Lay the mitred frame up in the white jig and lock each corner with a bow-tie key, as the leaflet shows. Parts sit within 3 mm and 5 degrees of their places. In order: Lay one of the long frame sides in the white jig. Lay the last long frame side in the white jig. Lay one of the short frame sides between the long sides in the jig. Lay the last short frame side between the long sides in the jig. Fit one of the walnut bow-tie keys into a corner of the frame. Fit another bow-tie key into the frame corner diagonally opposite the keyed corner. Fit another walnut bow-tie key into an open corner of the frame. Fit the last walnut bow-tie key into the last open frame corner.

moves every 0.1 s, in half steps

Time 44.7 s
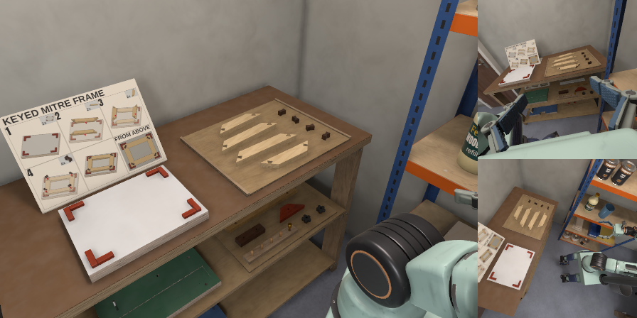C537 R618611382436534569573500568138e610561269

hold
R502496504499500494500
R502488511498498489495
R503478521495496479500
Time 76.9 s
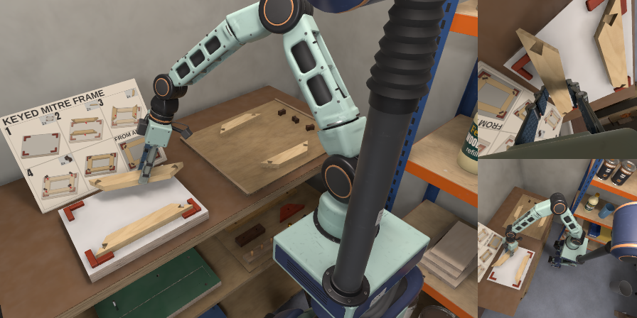C537 R427656447459590486532500405044e528544435

R445508492500464500500
R443510491500464503500
R449514493500468503500
R458518492500472503500
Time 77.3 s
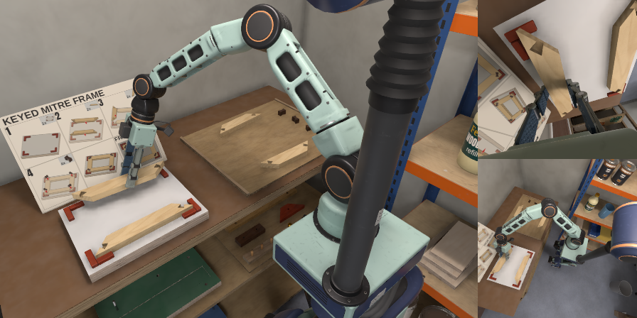C537 R417658445464590477553500415044e519556443

R471520495500480503500
R484518498500490503500
R493510499500496500500
R496506499500498500500
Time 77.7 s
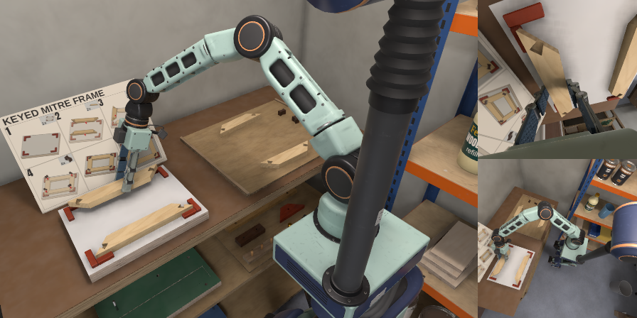C537 R412662445466590474562500421044e514562445

hold
hold
hold
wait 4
R501502498
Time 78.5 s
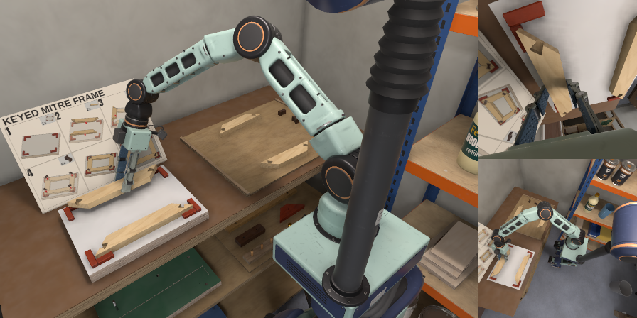C537 R412662445466590474562500421044e514562446

R503506500
R504510501
R503510500
R500510500
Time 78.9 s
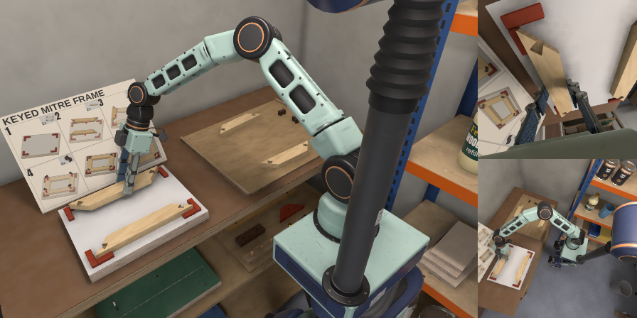C537 R413664444466590474562500421044e514563446

R499510502
R498510503
R499508502
R499508502
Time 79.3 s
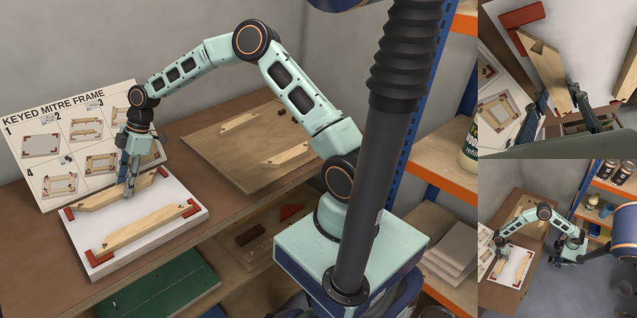C537 R412667445466590473562500421044e513564447

hold
hold
R500502503500500500516
hold
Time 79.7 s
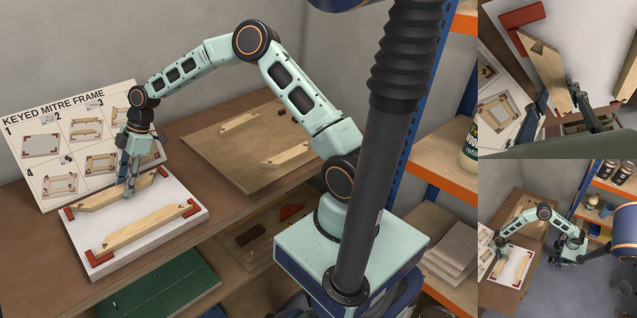C537 R413667445466590473562500421048e513564447

hold
hold
R500492497
R500474497
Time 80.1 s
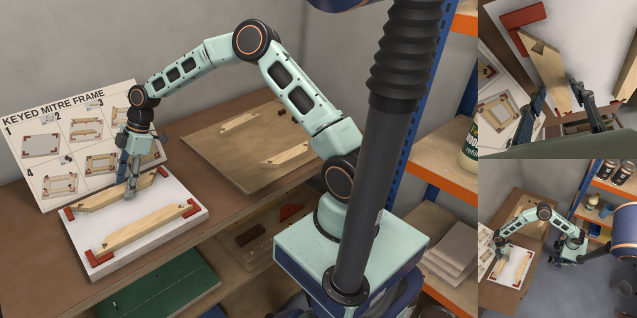C537 R412666445466590473562500421060e514564447

R512456504503500502500
R539448515511502506500
R569452526518506509503
R589468532525508510500
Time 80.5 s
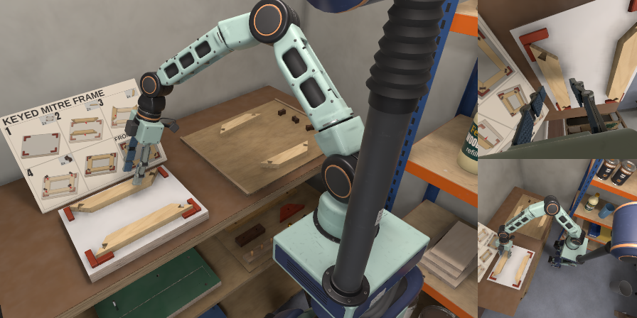C537 R423656449460590484559512420063e523553443

R598484537528506507505
R600494538529506502500
R601498539528508499500
R601500539529508495500
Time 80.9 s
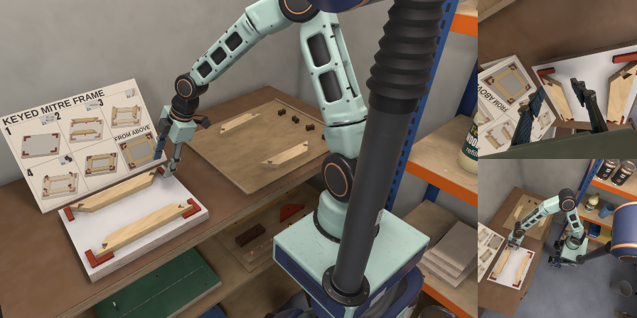C537 R445654457458590506554531422065e538538431

R601500539530506491504
R600502538528506487500
R603502538526508483500
R603500538523508480500
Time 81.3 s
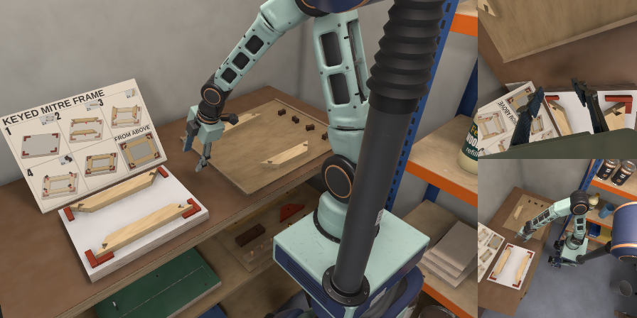C537 R467655465467591527554541426069e543530416

R601500539521508476500
R601500539518508474500
R601500539515508471503
R601500539511508470500
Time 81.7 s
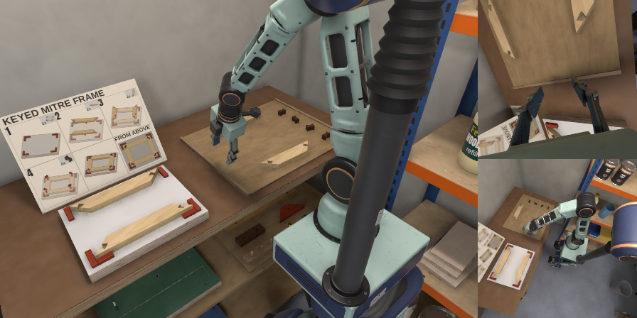C537 R489655473485591539557540428072e546527408

R603502540508508468500
R604500539503508467500
R603500538498508468500
R603502538494508469500
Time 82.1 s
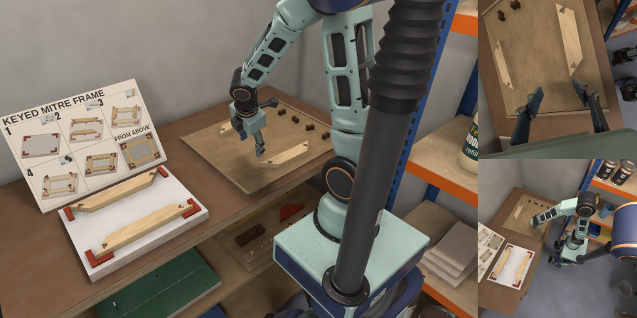C537 R511655481508592539561527425072e547527409

R603506538491508470500
R602512535488508473500
R595518534486506476500
R582528529485506480500
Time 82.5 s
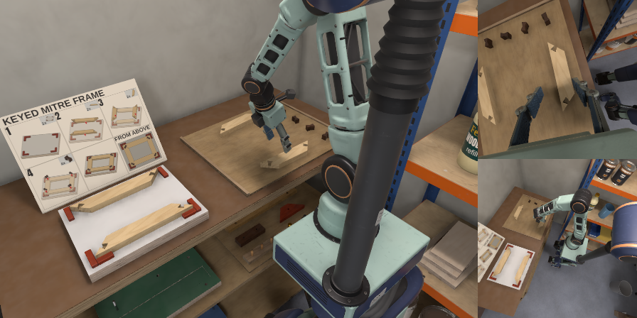C537 R533658489527592529560507421072e547529416

R560534521487504487500
R533530510495502493500
R513522503500502497500
R503514500
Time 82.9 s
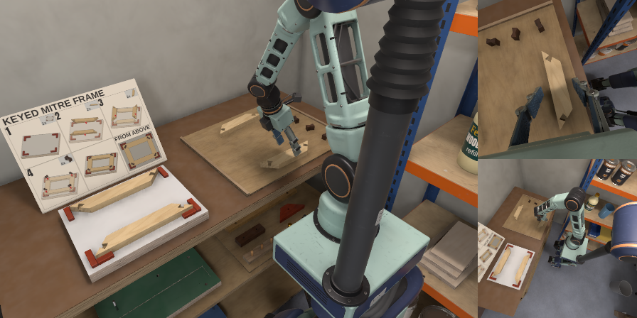C537 R539664491531592525559501419072e544532424

R502508501
hold
hold
hold
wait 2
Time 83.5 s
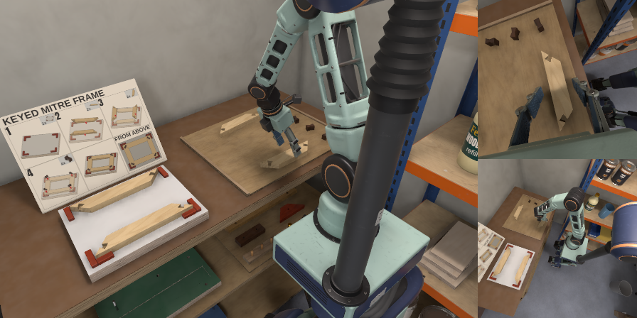C537 R540665491532592525559501419072e544533424

R500516500498500499500
R499530502498500499492
R499536502
R500530500500500500484
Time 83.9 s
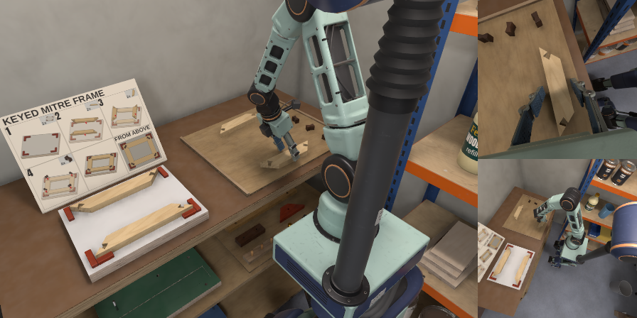C537 R540671491532592524559500419062e541535428

R500520500
R500510500
hold
hold
hold
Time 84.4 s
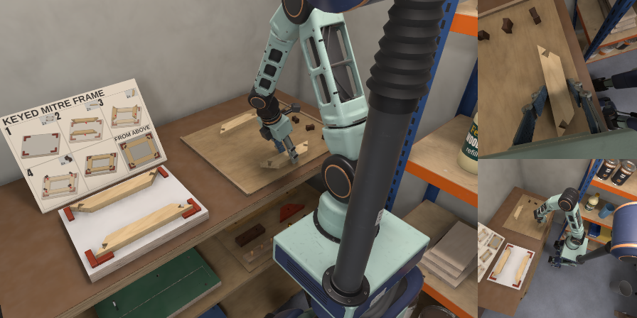C537 R540673491532592524559500419055e539536430

R500500500500500500481
hold
hold
hold
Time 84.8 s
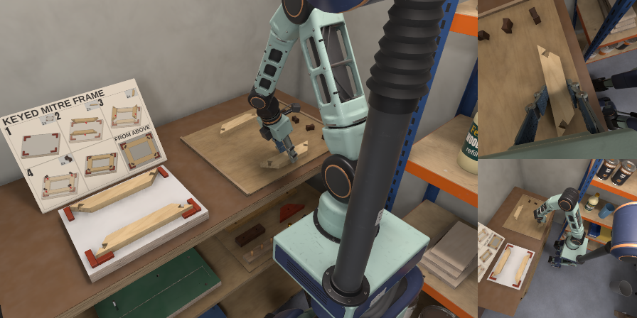C537 R540673491532592524559500419044e539536430

hold
hold
hold
hold
R500478500
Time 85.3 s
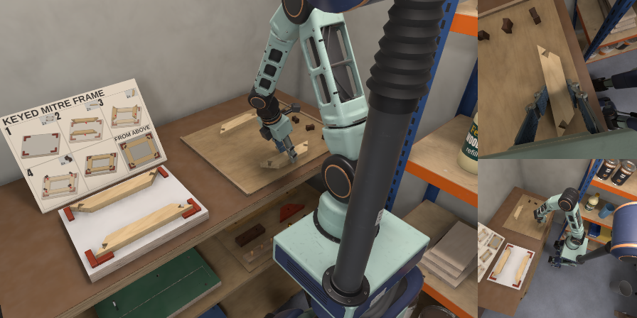C537 R540673491532592524559500419044e539536430

R497454498500498500500
R478436485500492500500
R454434471500484500500
R429446457500478500500
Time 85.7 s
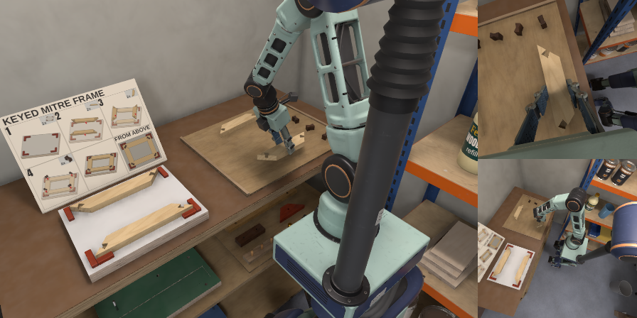C537 R535661488530592526564501423044e545531420

R414466448500472500500
R408482443498470499500
R406492441498470499500
R406498441499468502500
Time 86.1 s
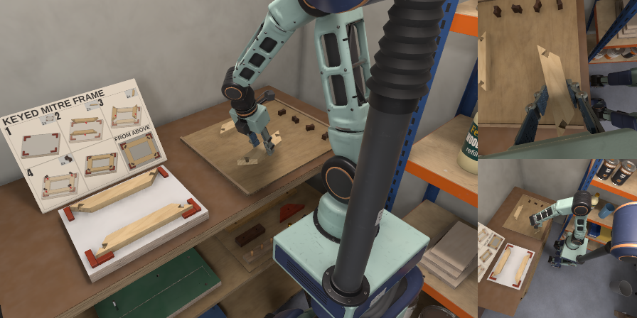C537 R515656476525591532579500439044e544529412

R405500440499468502500
R405500440499468502500
R403500442500468500500
R405500443500468500500
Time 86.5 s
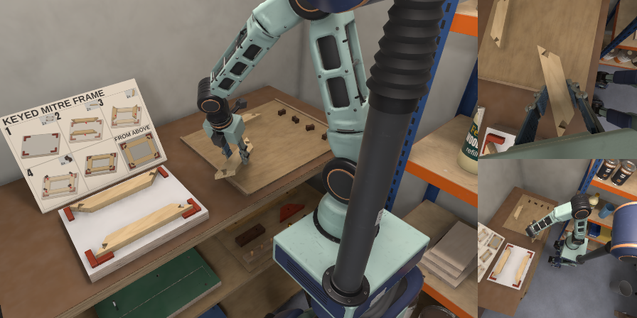C537 R494656463516591537591500459044e539529410

R406498441499468502500
R406498439499468502500
R405498440499468502500
R405500440500468500500
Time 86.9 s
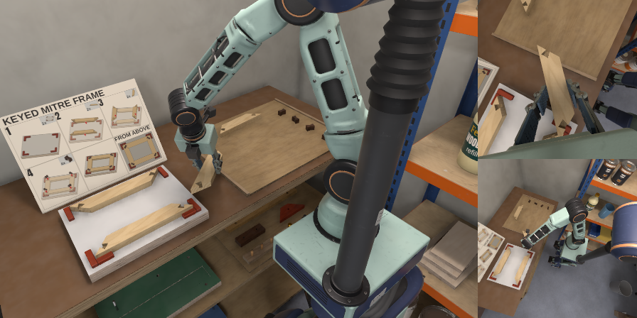C537 R474655450507592539598500482044e532532409

R406500441500468500500
R405500440499468502500
R406498441499470502500
R406498441500470503500
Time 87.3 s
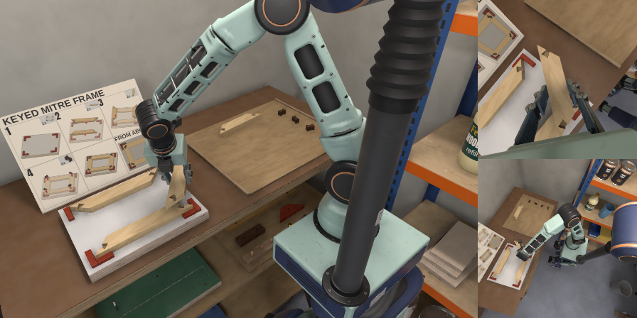C537 R453655437498592540600499505044e523536409

R405500440500468503500
R406500441500468500500
R406498441500468500500
R406498441499468502500
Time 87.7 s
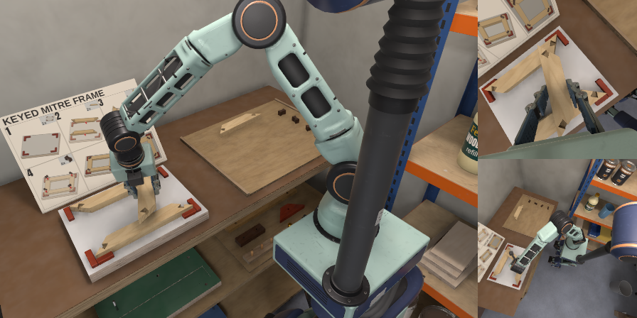C537 R433655424490592539596499529044e512542408

R406500441500468503500
R406502441500468503500
R407506440499468502500
R415510446499470502500
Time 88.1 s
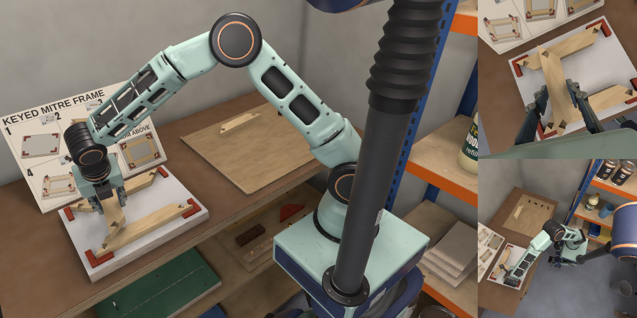C537 R415655413482592535588499548044e502551407

R426516455500476503500
R452518470500484503500
R477516484500490503500
R491510495
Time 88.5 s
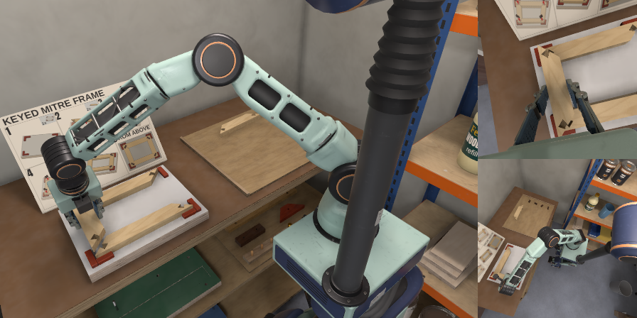C537 R401659404476592532579499561044e495558405

R496506499
hold
R500500500
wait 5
R500502500
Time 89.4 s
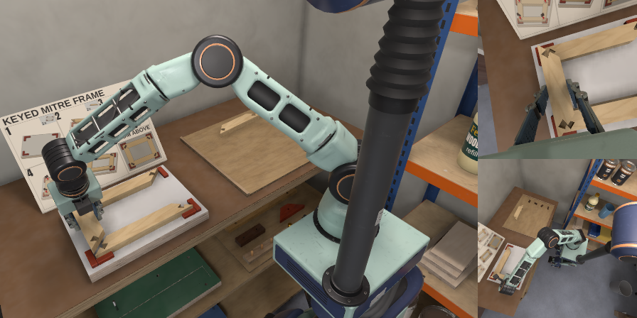C537 R401660404475591532579500561044e494558405

R498504499
R498508499
R500508500
R502510501
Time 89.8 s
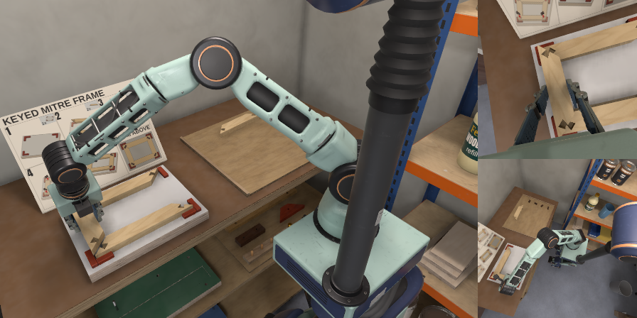C537 R400662404475591532579500561044e494559404

R503510502
R503510502
R502510501
R500512500
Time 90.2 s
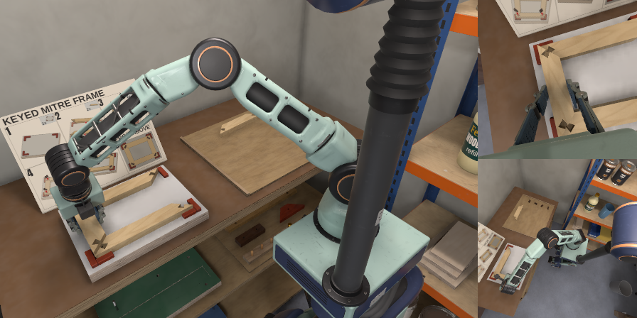C537 R401664404475591532579500562044e493560405

R498512499
R498510499
R498508499
R498506499
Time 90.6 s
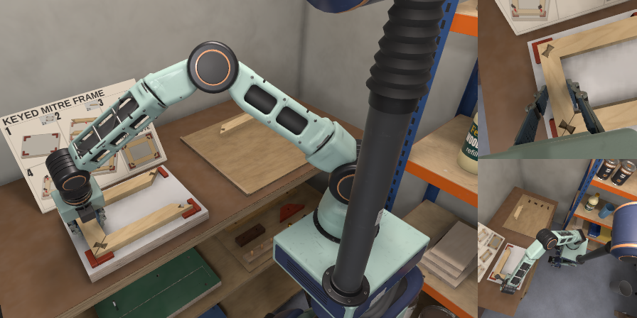C537 R401666404475591532579500562044e492561404

hold
hold
R501502498500500500516
hold
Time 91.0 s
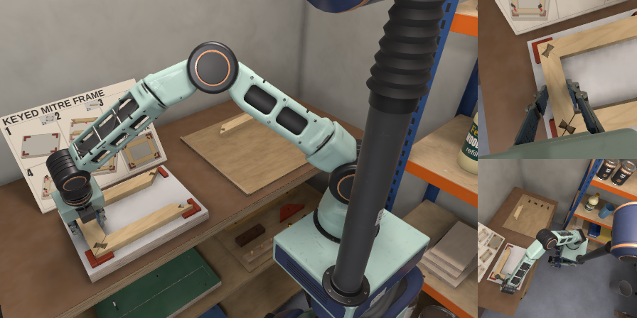C537 R401667404475591532579500562046e492561404

R500502500
hold
R500492500
R500472500
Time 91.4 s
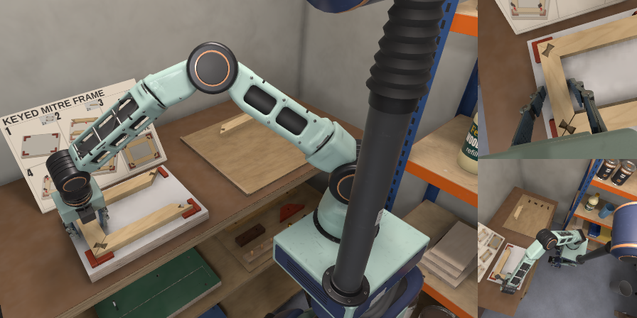C537 R401667404475591532579500562060e492561404

R507454511500504500500
R523448539500512500500
R540454565500518500503
R552468582500524500500
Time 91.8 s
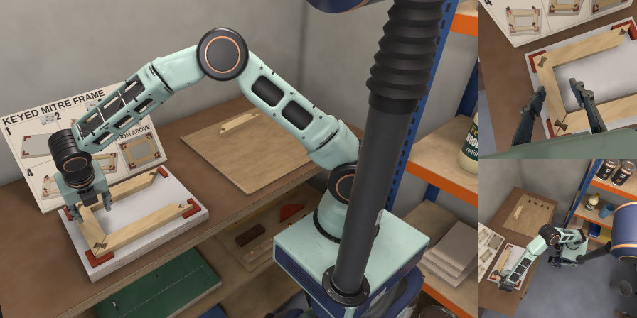C537 R405656411477591534583500556060e498554407

R558484589500526500504
R558496591500528500500
R558498594500528500500
R558500591501528498500
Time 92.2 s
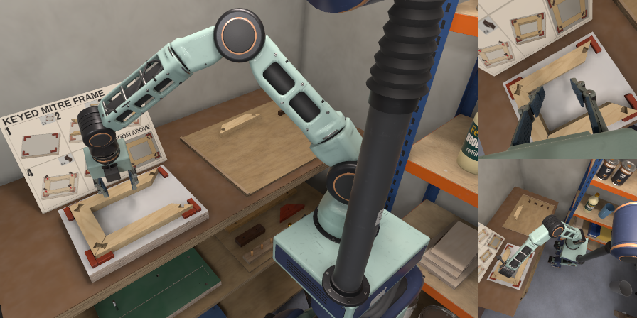C537 R416654428483591537592501540064e506548412

R559500590501528498503
R558500591501528498500
R559500593500528500500
R561502594500528500500
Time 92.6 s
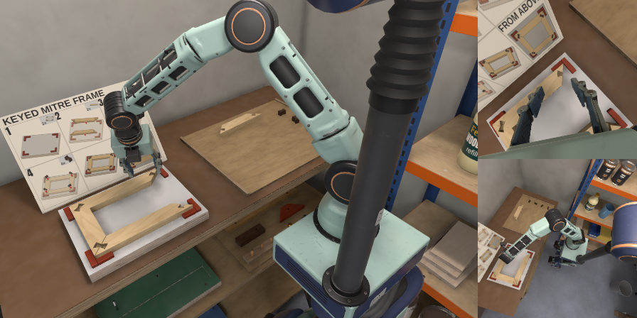C537 R431654451492591540598501518067e512545417

R559502593501526498504
R559502593501528498500
R558500591500528500500
R558500591500528500500
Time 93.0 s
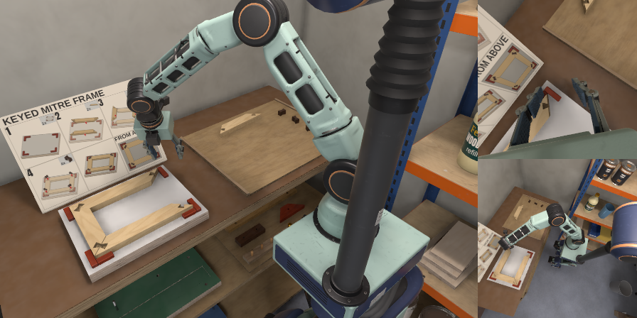C537 R444655471500591541600501497071e516545423

R558500591501528498500
R558502591501528498500
R561502591501526498500
R561500594503526500500
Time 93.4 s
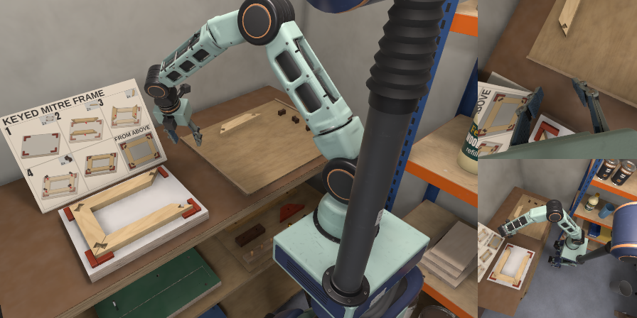C537 R457655491510591540597500476071e518547430

R558500591502528501500
R558500591500528500500
R558500591500526500500
R559502590501526498500
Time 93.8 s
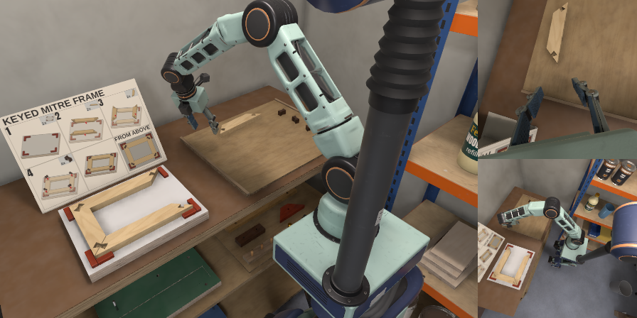C537 R469655511517591537590500457071e520551438

R559502590503528500500
R558502591503528500500
R559504593503528500500
R558512591500526500500
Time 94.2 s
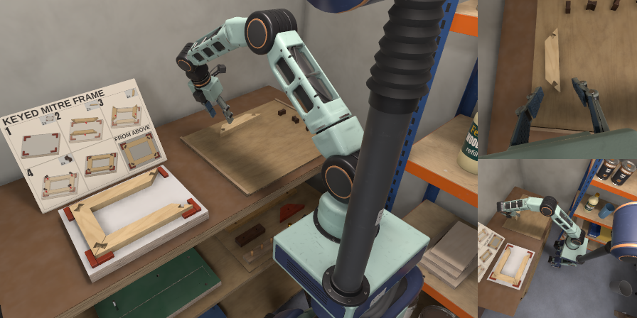C537 R482655531525591533579500439071e521559448

R556520585500524500500
R549530574503522500500
R534534554503516500500
R518530529503508500500
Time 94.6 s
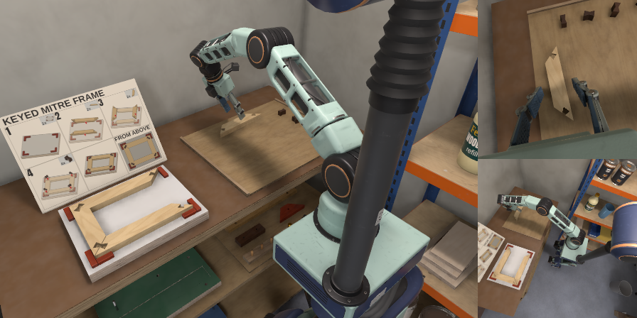C537 R492661546530591529569500427071e522572459

R509522512
R502512504
R500506503500500500500
hold
